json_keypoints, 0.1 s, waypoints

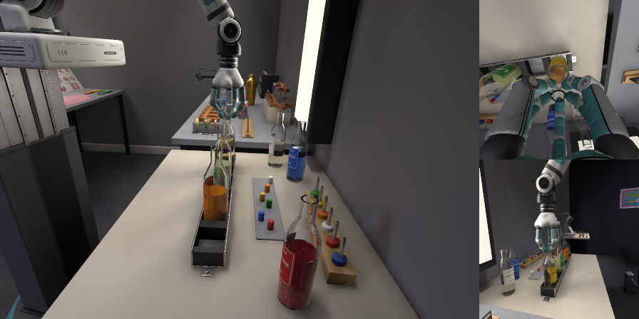R 542 189 206, 0 0 -100, 79 61 0, 24, tips 0 -21 146, 20 -7 146, 12 16 146, -11 16 146, -20 -6 147. Base. Camera 747 -640 401, -17 90 -39, 98 20 4
{"arm": {"points": [541.9, 188.7, 326.2, 524.4, 175.4, 206.2, 559.6, 202.5, 206.3], "thumb": [0.0, -21.2, 146.2], "index": [19.6, -6.5, 146.3], "middle": [11.6, 15.9, 146.0], "ring": [-10.6, 16.5, 145.7], "little": [-19.7, -6.1, 147.1]}, "base": [0.0, 0.0, 0.000]}

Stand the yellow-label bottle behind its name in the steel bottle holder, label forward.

{"arm": {"points": [589.0, 208.6, 366.2, 561.3, 187.4, 246.2, 616.6, 230.3, 246.3], "thumb": [0.0, -32.9, 146.4], "index": [31.6, -10.2, 146.5], "middle": [19.0, 26.7, 146.1], "ring": [-19.2, 26.9, 146.3], "little": [-32.1, -10.2, 146.1]}}
